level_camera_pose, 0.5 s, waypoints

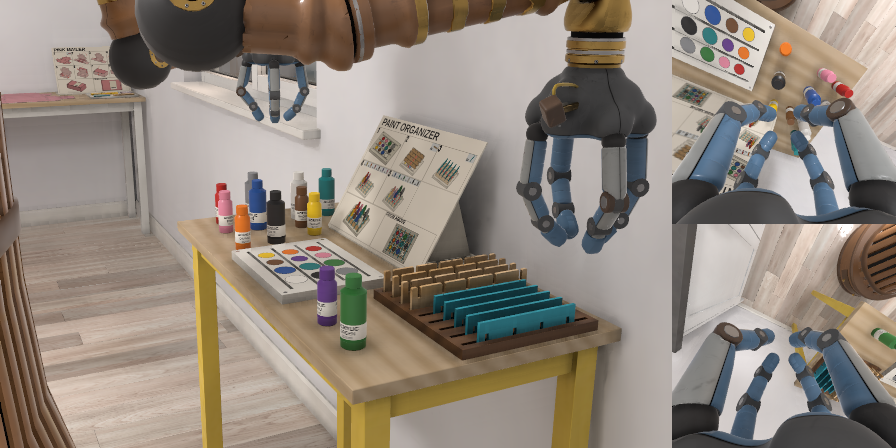R 272 245 839, 0 100 0, -15 0 99, 36, tips 0 -32 179, 24 0 179, 0 24 179, -24 0 179. L -136 239 1734, 0 100 0, -99 0 -10, 42, tips 0 32 178, 29 0 178, 0 -29 178, -29 0 178. Base. Camera 1351, 0 27 96, 100 0 0
R568561460500600500485500599036t500500500i500500500m500500500r500500500 L466560683500600500401500490042t500500500i500500500m500500500r500500500 B500500500

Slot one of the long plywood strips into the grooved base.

R568561460500600500485500599009t500512499i495500498m500495498r505500498 L466560683500600500401500490032t500495498i492500497m500508497r508500497
